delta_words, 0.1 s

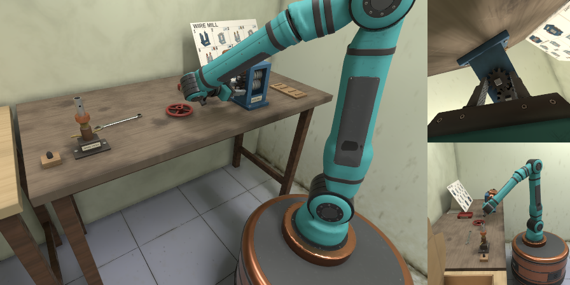R 115 375 964, 76 23 62, -55 -28 78, 47. Base. Camera 1257, 2 55 83, 100 -4 0

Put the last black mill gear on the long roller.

R right 2 up 1 away 1 tipaway 0 close 10 B500500500
